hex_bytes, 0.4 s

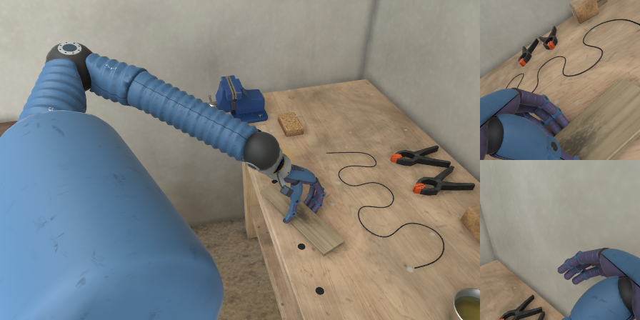R 532 422 576, -36 65 67, 81 -13 57, 116, tips 15 -27 139, 23 111 142, 6 111 142, -11 112 137. L 130 687 625, 5 99 -14, -88 -2 -48, 67, tips 15 4 142, 23 -78 142, 6 -78 142, -10 -77 138. Camera 704, -3 63 78, 100 4 0

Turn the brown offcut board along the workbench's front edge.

8007FF80080080080000080080080080080080080080080080080080058E7CE7A37857F0B608C5800800800800800800800800800800800800
